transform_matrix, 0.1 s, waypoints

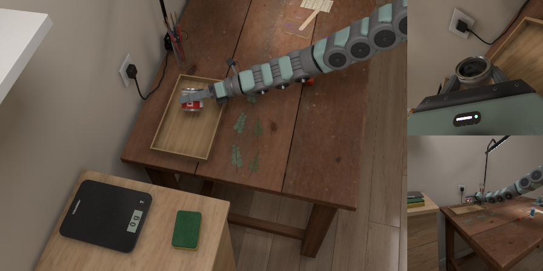R 875 128 859, 92 29 -26, 0 -66 -75, 70. Camera 482 854 1898, 24 -48 -84, -95 -28 -11
matrix: 0.393 0.001 0.920 0.875 -0.687 -0.665 0.294 0.128 0.612 -0.747 -0.260 0.859; gripper: 0.070

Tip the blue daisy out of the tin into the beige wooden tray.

matrix: 0.367 -0.162 0.916 0.875 -0.892 -0.342 0.297 0.127 0.265 -0.926 -0.270 0.858; gripper: 0.058
